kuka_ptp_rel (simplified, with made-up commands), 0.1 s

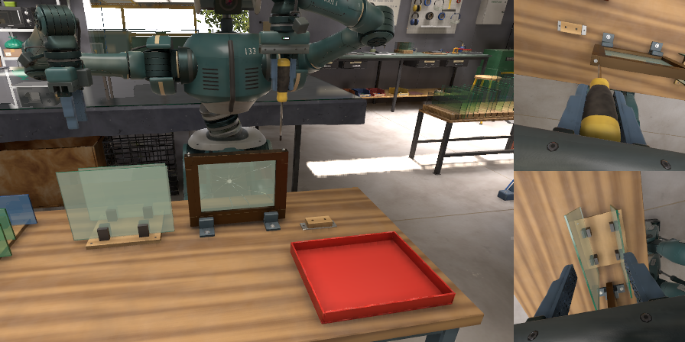R joints 103 78 -81 110 -79 110 -55, 373 -386 1072, 0 0 -100, -100 1 0, 57. L joints 115 31 -84 103 115 -103 -108, 390 98 1143, 2 0 -100, -7 -100 -1, 29. Torso joints 378. Base. Camera 1179 -109 1279, -90 16 -41, 18 98 1

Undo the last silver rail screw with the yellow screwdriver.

L: PTP_REL {A1 -0.40, A2 0.03, A3 0.06, A4 0.34, A5 -0.45, A6 -0.31, A7 -3.04}
L: GRIP(1.2)
